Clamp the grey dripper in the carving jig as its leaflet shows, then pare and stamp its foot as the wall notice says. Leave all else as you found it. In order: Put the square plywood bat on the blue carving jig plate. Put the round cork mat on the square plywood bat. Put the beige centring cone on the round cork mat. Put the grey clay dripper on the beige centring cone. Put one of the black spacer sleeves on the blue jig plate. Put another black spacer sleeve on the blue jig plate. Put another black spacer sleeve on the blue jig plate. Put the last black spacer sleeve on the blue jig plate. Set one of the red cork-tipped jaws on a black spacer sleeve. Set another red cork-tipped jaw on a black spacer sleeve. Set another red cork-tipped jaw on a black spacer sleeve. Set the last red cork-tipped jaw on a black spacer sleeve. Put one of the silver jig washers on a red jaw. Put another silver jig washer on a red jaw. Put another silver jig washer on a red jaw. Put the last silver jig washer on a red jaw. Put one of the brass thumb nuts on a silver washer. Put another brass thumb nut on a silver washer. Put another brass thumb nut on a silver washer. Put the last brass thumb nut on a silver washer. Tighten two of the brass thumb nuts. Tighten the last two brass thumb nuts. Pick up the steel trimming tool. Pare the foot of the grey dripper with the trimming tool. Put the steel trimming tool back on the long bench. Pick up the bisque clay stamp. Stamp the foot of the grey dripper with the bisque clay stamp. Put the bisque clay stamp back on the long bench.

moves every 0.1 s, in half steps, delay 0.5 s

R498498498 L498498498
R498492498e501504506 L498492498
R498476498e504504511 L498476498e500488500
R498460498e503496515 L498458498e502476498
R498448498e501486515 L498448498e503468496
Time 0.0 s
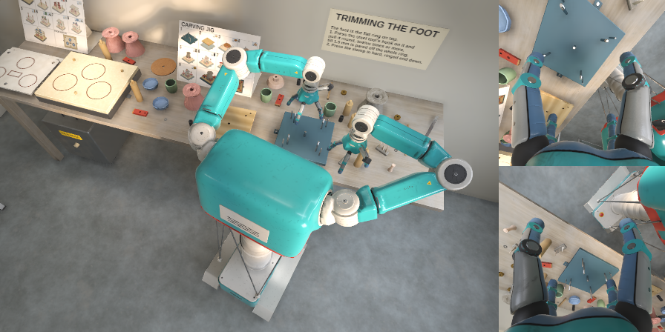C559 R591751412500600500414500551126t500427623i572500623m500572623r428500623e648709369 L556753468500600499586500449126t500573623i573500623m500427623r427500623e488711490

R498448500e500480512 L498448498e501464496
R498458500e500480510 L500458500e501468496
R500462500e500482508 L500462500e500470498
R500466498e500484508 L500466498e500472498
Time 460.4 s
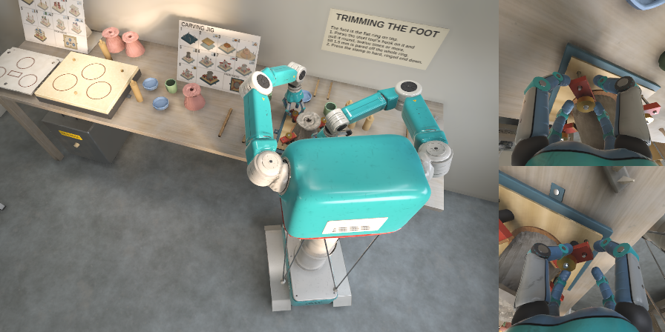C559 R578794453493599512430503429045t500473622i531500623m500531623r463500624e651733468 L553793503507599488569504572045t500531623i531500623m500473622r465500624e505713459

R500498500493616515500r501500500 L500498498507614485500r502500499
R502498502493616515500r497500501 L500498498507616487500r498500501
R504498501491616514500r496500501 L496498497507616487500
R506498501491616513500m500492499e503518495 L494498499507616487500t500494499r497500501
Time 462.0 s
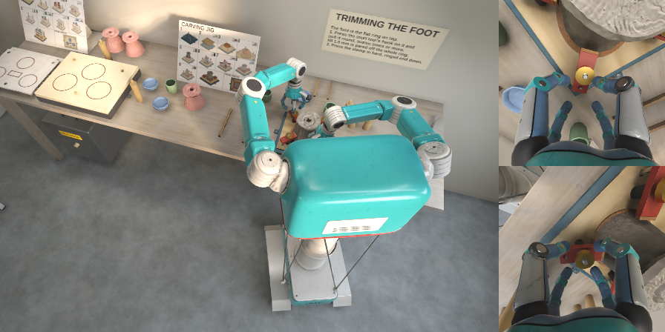C559 R576793457492599514525488596047t500469623i531500623m500529622r469500623e651749465 L552788504506599487505487401047t500530622i531500623m500469623r469500623e501718459

L500496498495384513500
L500496498493384515500
L500496498493386513500
L500496498493386513500
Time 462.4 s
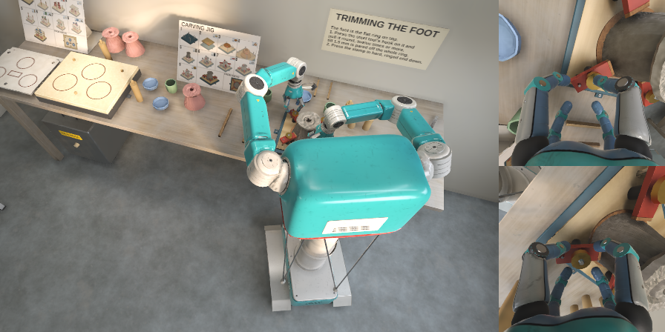C559 R576793458491598515524488596049t500469623i531500623m500531623r469500623e651749465 L552788505506599487585488448049t500531623i531500623m500469623r469500623e502715459

L500496498493386515500e515480497
L500498498493386515500
L500496498495384515500
L498496498495384515500
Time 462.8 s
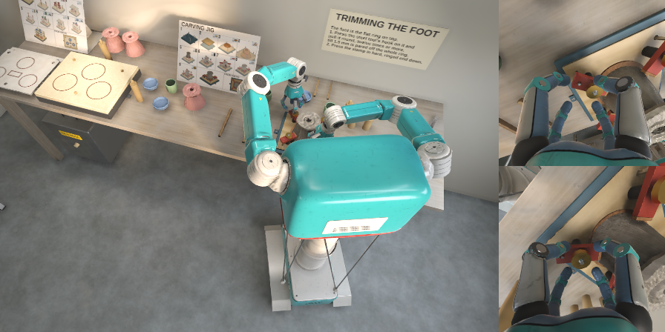C559 R576793458491598515524488596049t500469623i531500623m500531623r469500623e651749465 L552788505506599487595498530049t500531623i531500623m500469623r469500623e504711459

L500496498495386513500
L500498498493386513500
L500496500493386513500
L500498498493384515500e525482497
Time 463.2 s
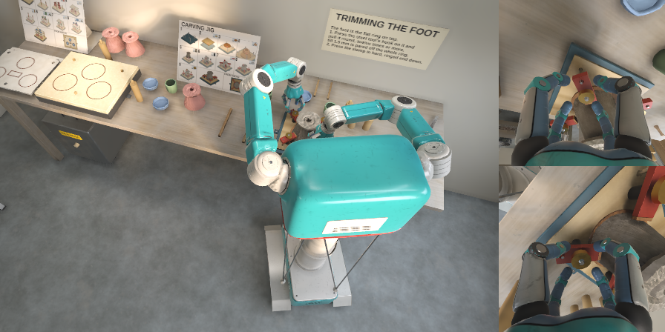C559 R576793458491599515524488596049t500469623i531500623m500531623r469500623e651749465 L552788505507599487541509591049t500531623i531500623m500469623r469500623e507708458

L503504495493384515500
L504512491495394513500
L504522489496432507500
L504524491
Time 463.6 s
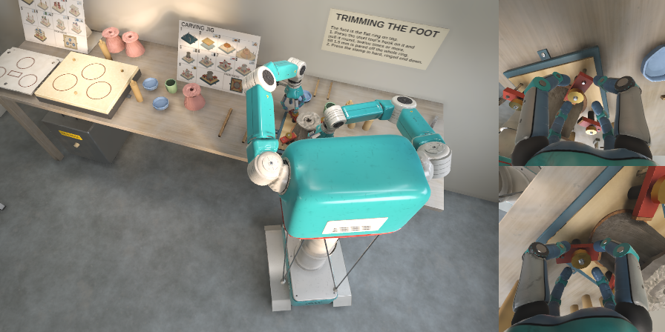C559 R576793458491598515524488596049t500469623i531500623m500531623r469500623e651749465 L552788505507599488459514590049t500531623i531500623m500469623r469500623e509704458

L501516494
hold
L500498498
hold
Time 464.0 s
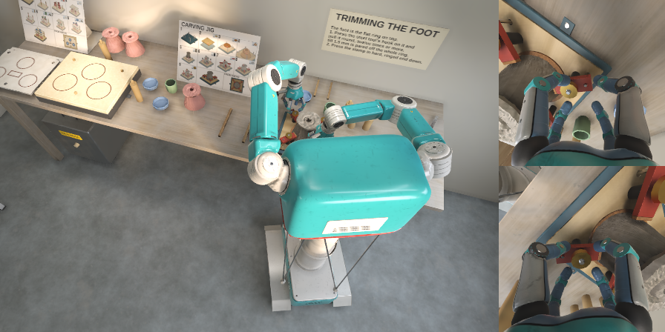C559 R576793458491598515524488596049t500469623i531500623m500531623r469500623e651749465 L552789504506599488409511539049t500531623i531500623m500469623r469500623e513702457

hold
hold
L498496502503542496500
L497498504506586491500
